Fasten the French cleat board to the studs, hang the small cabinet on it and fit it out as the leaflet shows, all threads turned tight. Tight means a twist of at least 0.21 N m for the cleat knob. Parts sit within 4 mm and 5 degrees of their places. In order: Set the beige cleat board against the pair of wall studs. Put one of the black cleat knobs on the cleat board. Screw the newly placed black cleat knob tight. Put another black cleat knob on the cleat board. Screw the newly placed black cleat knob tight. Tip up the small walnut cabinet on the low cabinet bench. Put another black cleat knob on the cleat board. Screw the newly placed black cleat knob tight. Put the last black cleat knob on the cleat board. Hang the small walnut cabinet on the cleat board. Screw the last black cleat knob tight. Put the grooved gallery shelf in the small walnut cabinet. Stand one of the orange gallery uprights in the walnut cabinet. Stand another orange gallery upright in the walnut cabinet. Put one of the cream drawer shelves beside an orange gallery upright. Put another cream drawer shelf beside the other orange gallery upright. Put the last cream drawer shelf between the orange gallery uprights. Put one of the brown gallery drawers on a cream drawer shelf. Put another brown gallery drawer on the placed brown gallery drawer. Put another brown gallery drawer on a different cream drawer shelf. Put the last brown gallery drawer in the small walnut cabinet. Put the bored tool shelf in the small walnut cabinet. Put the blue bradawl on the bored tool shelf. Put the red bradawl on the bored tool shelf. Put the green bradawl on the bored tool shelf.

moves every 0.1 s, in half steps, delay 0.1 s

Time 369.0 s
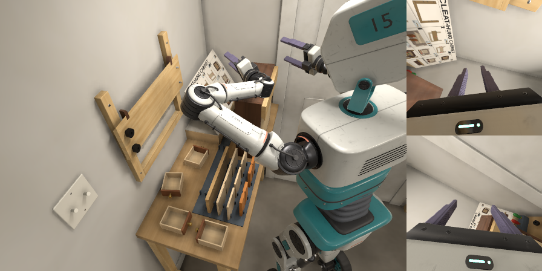C545 R570651525436500577526594521104e651711461 L506640504460502592459410485040e477615399

R485584443494452505500 L513502503518510449500
R482578445494450505500 L513502503517510451500
R484570449491450505500 L513502503515510452500
R490552462490460503500 L513502503513508459500
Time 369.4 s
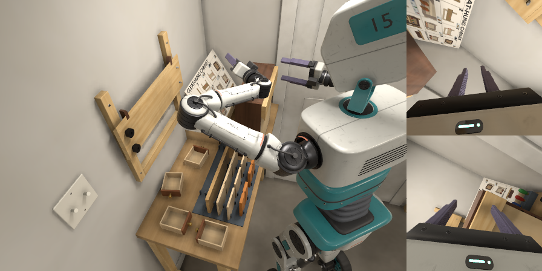C545 R567668513413500549513596524104e676714451 L509640505468504595428434478040e472622397

R490534472491468502500e579422534 L508500501509506467500
R491528476491472502500e561420538 L507500502507506471500
R495528481490474500500e537446527 L507500502507506471500
R494524479487472500500e503490510 L508502501508506468500
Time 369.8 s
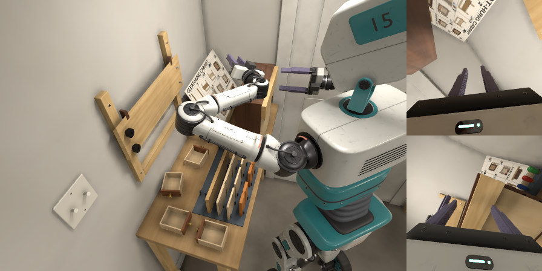C545 R565676507404501528506598519104e694699456 L511641505474505596412457478040e470627396

R491520473484470503500 L510500500508506465500
R490516469483468504500 L511502501507508461500
R492512471483468504500 L511502501508508455500
R494508474484470503500 L514502501508508450500e491518489
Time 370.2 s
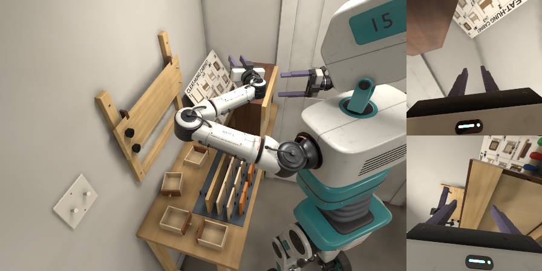C545 R563680501400501506501600508104e691701457 L514641505480506598403484482040e468632394

R495506481487478500500 L514502501507508448500
R498502488492488499500 L514500501506510447500
L514500501504510445500
L514500501503508446500
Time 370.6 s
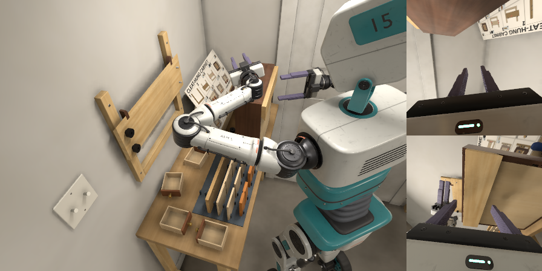C545 R563682497400500492500600500104e686703458 L516641506490507599404525488040e466636391

L516502500501508448500
L516502500501508448500
L514500501500508446500
L514502501497506446500
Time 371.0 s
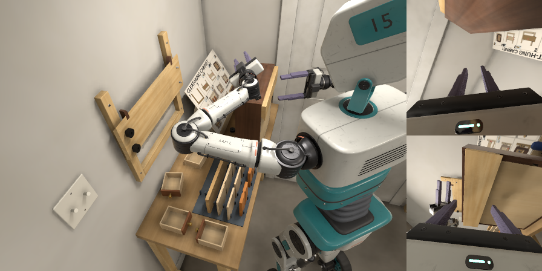C545 R563681498400500492500600500104e686703458 L519641506498508600418557493040e464641390

L516502500497506446500
L516500500497508446500e498510491
L513500500496508447500e498510491
L516500500494506448500
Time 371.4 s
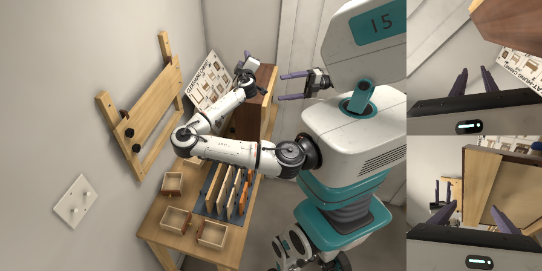C545 R563682498400500492500600500104e686703458 L523642506508510599452588495040e464645388

L517502499491506448500
L516502500491508448500
L516500500490506446500
L516502500488506448500
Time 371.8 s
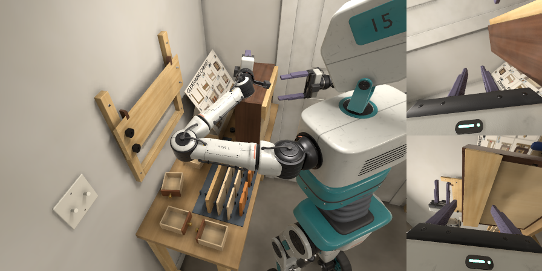C545 R563681498400500492500600500104e686703458 L526642506516511598485599492040e463648387

L516502500488506448500
L516500500486506447500
L516500500484506449500
L517500499484506449500
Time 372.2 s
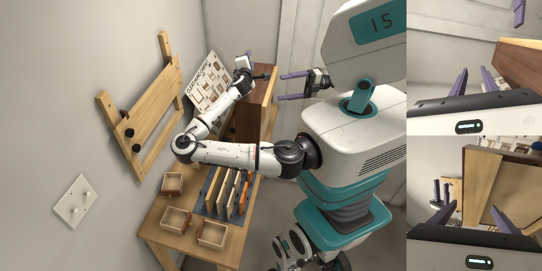C545 R563681498400500492500600500104e686703458 L530642506524512596525595482040e463651388

L517500499484504449500
L517502499483504450500
L517502502481506451500e501506504
L517500502480506449500e501504504
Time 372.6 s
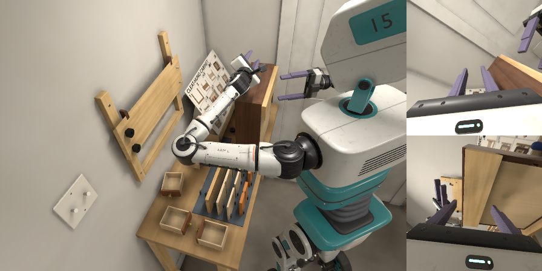C545 R563681498400500492500600500104e686703458 L534642506534513593561572468040e463654388

L518500501478504451500e500502503
L517500499478504451500e503508507
L517500499477504452500e501506504
L516502500477504452500e502506506
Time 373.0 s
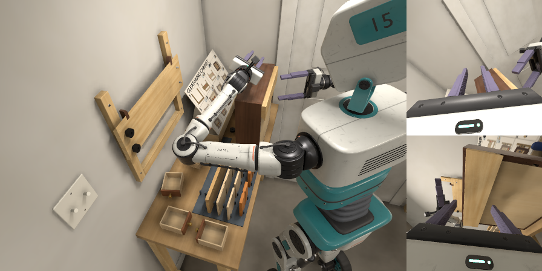C545 R563681498400500492500600500104e686703458 L537642506541513590579543458040e464655390

L517500502475504453500e504510512
L518502501472504453500e503508510
L518500501472504453500e506506513
L518500501472502453500e506508513
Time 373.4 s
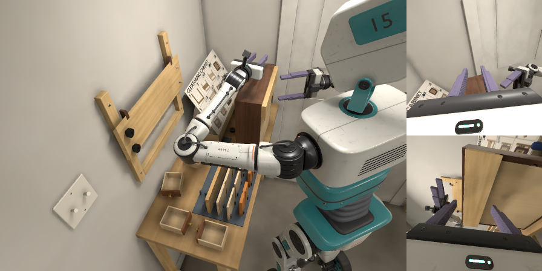C545 R563681498400500492500600500104e686703458 L541642506550514586587498450040e465657392

L520500499471502454500
L518500501470502457500
L518500501469502455500
L518500501469504455500
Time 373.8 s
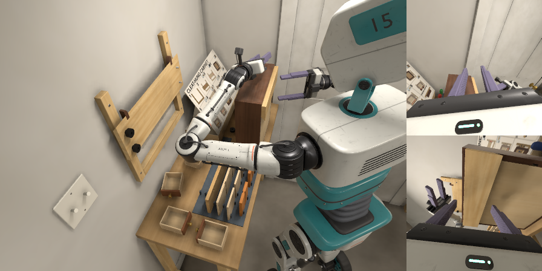C545 R563681498400500492500600500104e686703458 L545643506556515582578458454040e466659394

L518500501468504457500
L518500501466502458500
L521500501466502458500
L520500502469500461500
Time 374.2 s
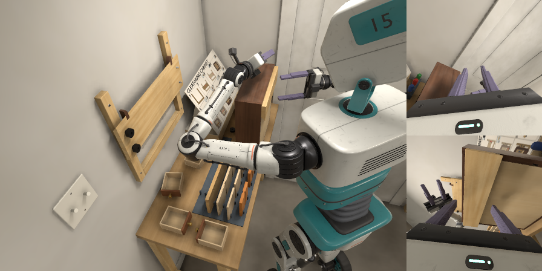C545 R563681498400500492500600500104e686703458 L550642506562515577558425468040e467661397

L517500502471500467500
L513500500476502473500e503498507
L510500500484502480500
L506500501491500489500
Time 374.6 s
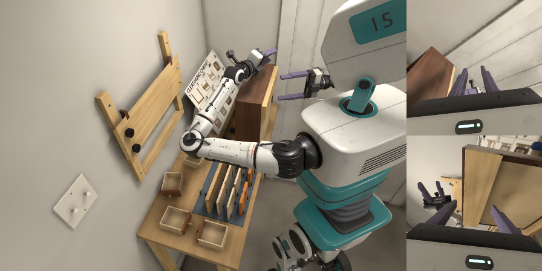C545 R563681498400500492500600500104e686703458 L553642507567515573538409484040e468661400

hold
hold
L502500499500500500500
hold
L500500500
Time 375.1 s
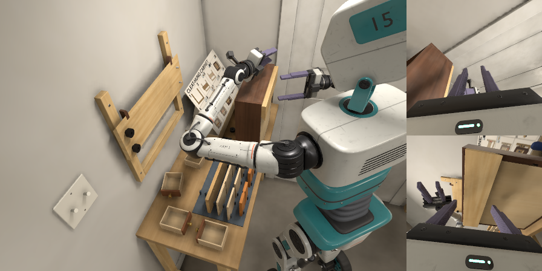C545 R563681498400500492500600500104e686703458 L553643507567515573535407487040e468661401

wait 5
R500502500
hold
hold
hold
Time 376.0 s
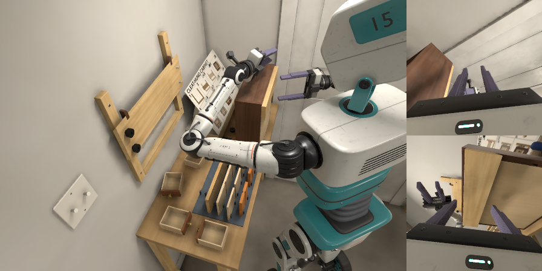C545 R563682498400500492500600500104e686703458 L553643507567515573535407487040e468661401

R494500502
R488500504
R484500505
R482502507
R481502508
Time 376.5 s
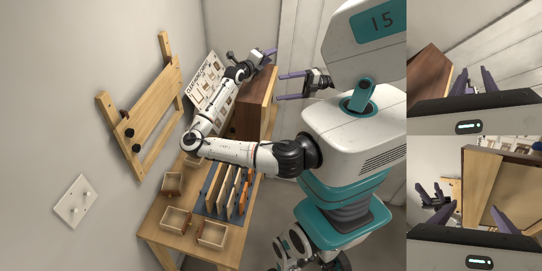C545 R561682498400500492500600500104e684703459 L553643507567515573535407487040e468661401

R479502509
R479500509
R481502508
R484502505
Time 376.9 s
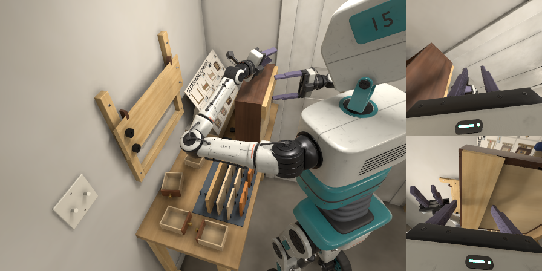C545 R556682500400500492500600500104e680703461 L553643507567515573535407487040e468661401

R487500506
R493500503
hold
hold
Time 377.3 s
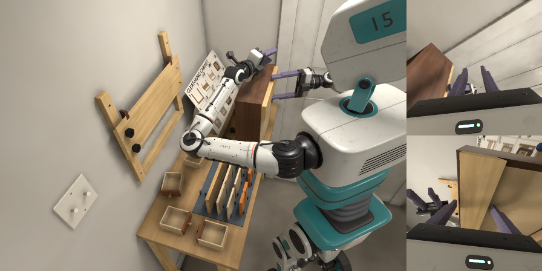C545 R553682501400500492500600500104e677704462 L553643507567515573535407487040e468661401

R500500500500500500460
R500500500500500500460
R500500500500500500460
hold
R500500500500500500460
R500500500500500500460
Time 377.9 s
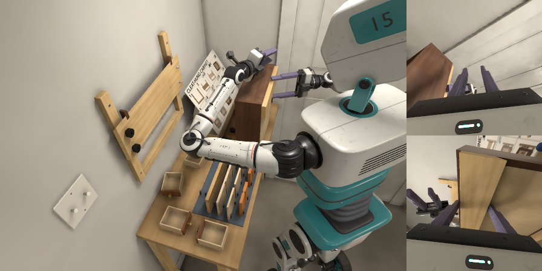C545 R553682501400500492500600500079e677704462 L553643507567515573535407487040e468661401

R502502499500500500490
R504502499501500502490
R510502497503500503490
R518504493502500506500
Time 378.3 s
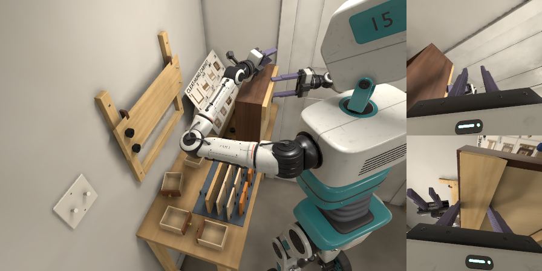C545 R554682501400499492499600500078e678704462 L553643507567515573535407487040e468661401

R527504491505500509500
R531506490504500512500
R534506488504500512500
R536508487504500512500
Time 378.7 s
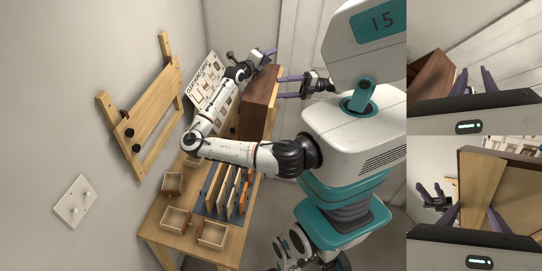C545 R560682499401492492492600503078e680707457 L553642507567515573535407487040e469661401

R536508487506500513500
R534510488504500512500
R534510488504500512500
R534512488504502512500
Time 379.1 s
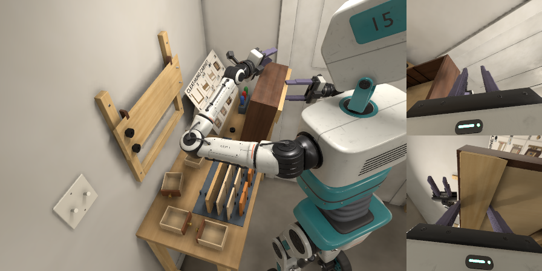C545 R567684496402482491481598507078e682712448 L553643507567515573535407487040e469661401

R534512488504502512500
R532514489504500512500
R532514489504500512500
R528514490504502512500 L498504501
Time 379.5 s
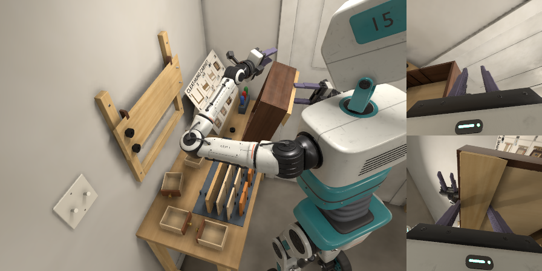C545 R574686493404473490472596510078e682716440 L554642507567515573535407487040e469661401

R524512491505502509500 L500510500
R516508495502502506500e506506488 L500520500
R507506497 L498528501
R502504499500500500500 L498532501
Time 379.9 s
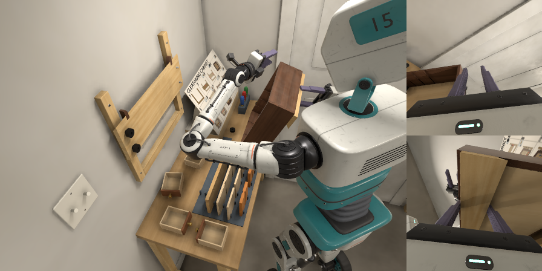C545 R580688491407466489465593513078e682719434 L554646507567515573535407487040e468662400

R498502501 L500536500
L500540500
L498540501
L498540501
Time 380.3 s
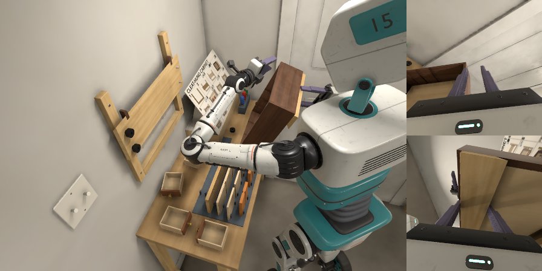C545 R581688491407466489464593513078e682719434 L554652507567515573535407487040e468666399

L498538501
L498536501e499510493
L500530500
L500520500
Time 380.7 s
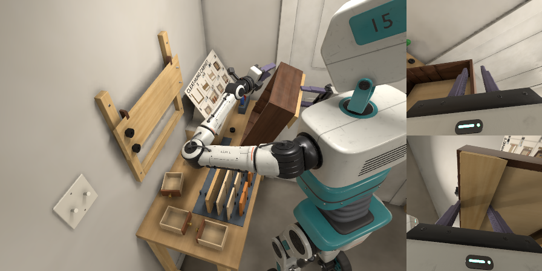C545 R581688491407466489464593513078e682719434 L553662507567515573535407487040e469670397

L500514500
hold
hold
hold
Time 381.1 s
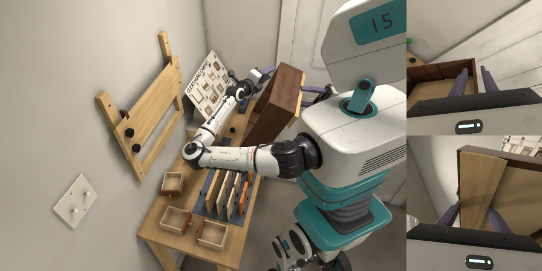C545 R581688491407466489464593513078e682719434 L554664507567515573535407487040e469671396

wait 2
L502502496498502501500
L507506489498506501500
L513508482496510501500
L517512473494514502500
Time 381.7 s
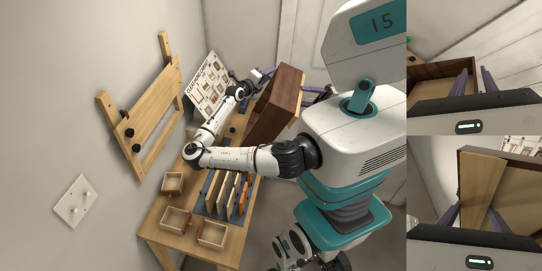C545 R581688491407466489464593513078e682719434 L554664506568516571535407487040e469671396

L522514467494518502500
L525516461493520501500
L526516459493520503500
L527516457493522503500
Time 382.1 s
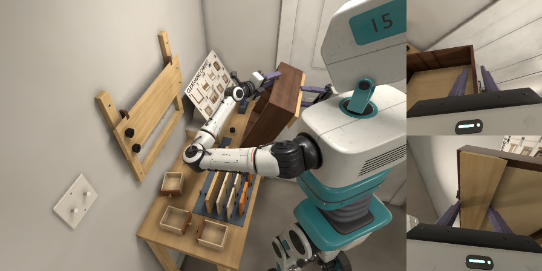C545 R581688491407466489464593513078e682719434 L559668498577521560535407487040e469674395

L527516457493522503500
L524516460491522502500
L525516464491522502500
L527516473490522503500
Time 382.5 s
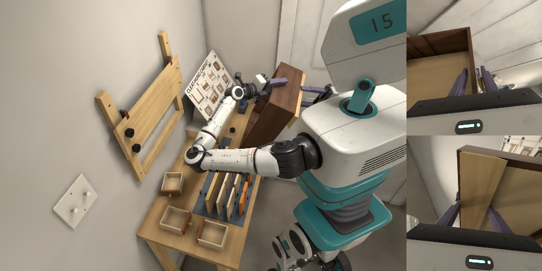C545 R581688491407466489464593513078e682719434 L565671488585526546535407487040e470676396

L527514486491524505500e517498537
L527512496491528505500e524494552
L528512503488530504500
L529510507488530504500
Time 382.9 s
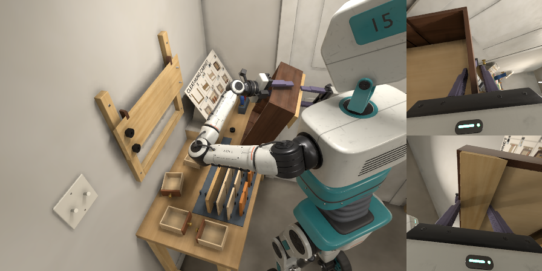C545 R581688491407466489464593513078e682719434 L570674485591530529535407487040e474676404

L525508508488528504500
L521508506488528504500
L514506501490530503500
L507504499490530503500
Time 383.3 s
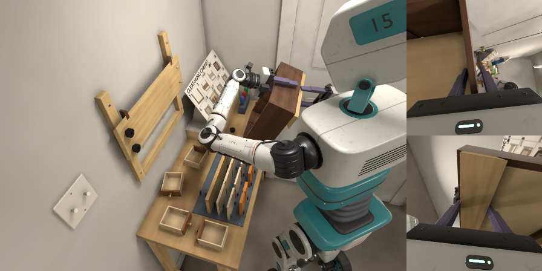C545 R581688491407466489464593513078e682719434 L576676487594535502535407487040e483674418

L502502496489528506500
L498502494489528506500
L497500493490526503500
L498500494493522503500
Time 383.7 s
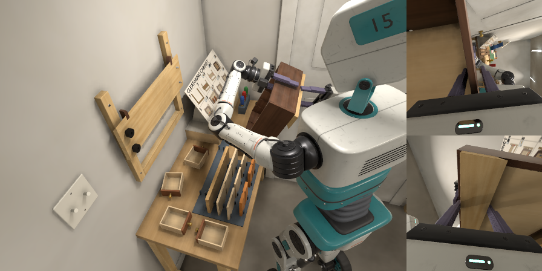C545 R581688491407466489464593513078e682719434 L577676486591537479535407487040e493670429

L499500496494516502500
L499500498497510503500
L497502500498504501500
hold
